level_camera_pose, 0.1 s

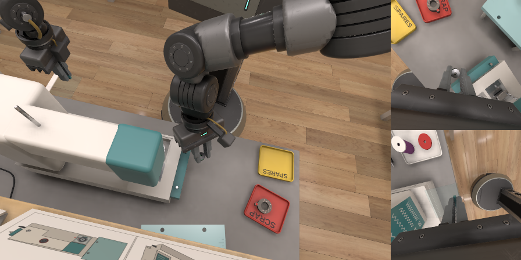R -319 514 398, 0 100 0, 21 0 98, 5. L 63 545 186, 17 94 -30, -87 0 -49, 19. Camera 657, 7 90 43, 100 -8 0
R420629350500600500521500598005 L516636296517594470413500451019

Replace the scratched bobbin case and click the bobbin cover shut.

R420628350500600500521500598000 L502634303517594470413500451000
